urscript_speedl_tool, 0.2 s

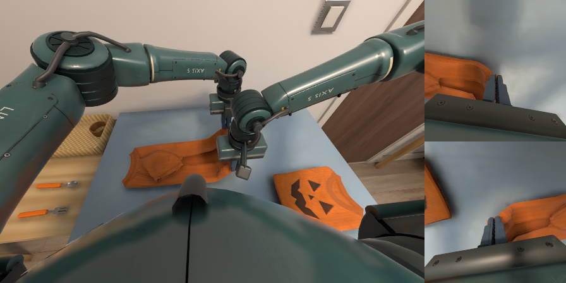R 67 395 220, -1 100 1, -99 -1 -11, 3. L 48 396 389, 0 100 0, 99 0 10, 4. Base. Head -6 52. Camera 488, 0 78 62, 100 0 0

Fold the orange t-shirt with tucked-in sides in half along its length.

speedl(in_tool([0.002, 0.061, -0.085, 0.00, 0.00, 0.00]), a=5) # right
rq_move(242) # right
speedl(in_tool([-0.003, -0.055, -0.086, 0.00, 0.00, 0.00]), a=5) # left
rq_move(255) # left
set_base([0.000, 0.000, 0.00])
set_head([0.00, 0.00])
